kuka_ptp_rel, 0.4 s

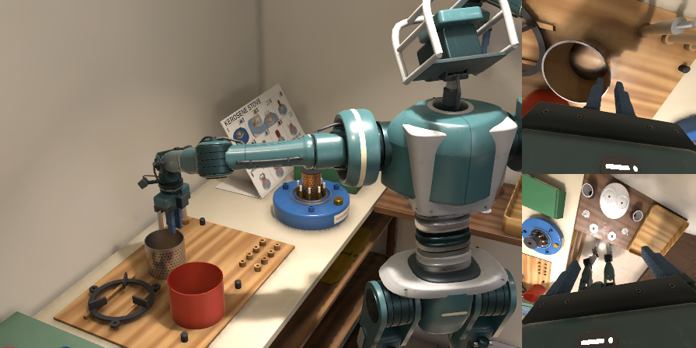R joints 136 27 -124 61 -51 102 -154, 524 -243 517, 0 0 -100, 0 -100 0, 110. L joints 68 90 -93 70 99 -66 33, 318 659 121, 0 0 -100, 81 -59 0, 22. Torso joints 480. Base. Camera -1281 575 1101, 88 -9 -46, -12 -99 -3

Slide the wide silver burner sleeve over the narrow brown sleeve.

R: PTP_REL {A1 0.02, A2 0.04, A3 0.00, A4 0.05, A5 -0.01, A6 -0.01, A7 0.01}
L: PTP_REL {A1 -1.64, A2 -1.40, A3 -0.99, A4 -1.54, A5 1.25, A6 2.39, A7 -0.60}
